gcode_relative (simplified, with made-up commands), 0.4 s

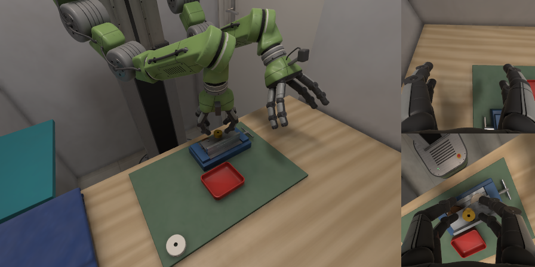R 476 54 94, -15 8 -99, 46 89 0, 41, tips 18 -29 147, 18 28 147, -18 28 147, -18 -28 147. L 625 220 162, 71 0 -71, 0 -100 0, 126, tips 18 74 147, 18 -74 147, -18 -74 147, -18 74 147. Base. Camera 887 -194 494, -68 31 -66, 49 87 -9

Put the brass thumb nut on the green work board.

T1 G91 G1 X0.4 Y1.8 Z-5.5 A0.3 B-0.1 C-5.1 S22.9
T1 M100 (thumb) 0.1 10.7 -0.1
T1 M100 (index) 0.0 -11.2 0.1
T1 M100 (middle) 0.0 -10.7 0.0
T1 M100 (ring) 0.0 11.2 0.0
